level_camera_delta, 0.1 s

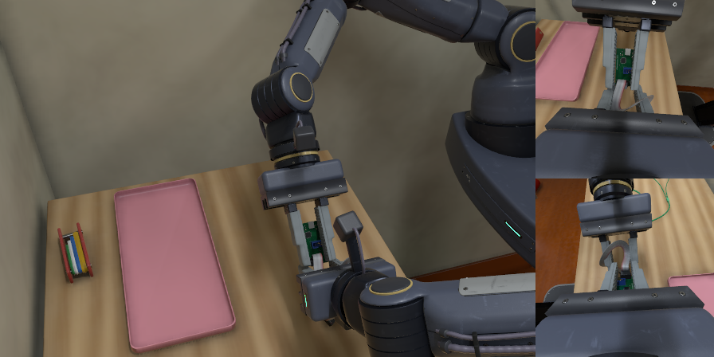R 64 552 495, 20 66 -72, -96 0 -27, 24. L 70 579 491, -25 57 78, 96 3 29, 34. Camera 675, 0 65 76, 100 0 0

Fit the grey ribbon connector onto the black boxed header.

R498493507504500501507 L500500500500500500467
